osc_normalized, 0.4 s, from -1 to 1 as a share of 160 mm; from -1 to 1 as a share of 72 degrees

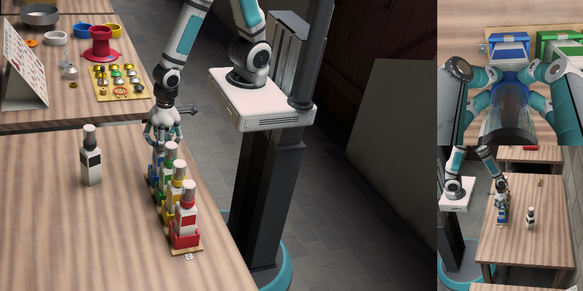R 371 84 177, 0 0 -100, 83 55 1, 37, tips 0 -27 145, 25 -8 144, 16 21 144, -15 22 144, -25 -10 144. Base. Camera 737 1358 1093, -34 -75 -56, -94 34 11

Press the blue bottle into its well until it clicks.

[0.007, 0.001, 0.034, 0.000, 0.001, -0.007, 0.51, 0.000, -0.069, 0.031, 0.091, -0.028, 0.035, 0.063, 0.078, 0.040, -0.056, 0.078, 0.040, -0.096, -0.038, 0.040, 0.000, 0.000, 0.000]
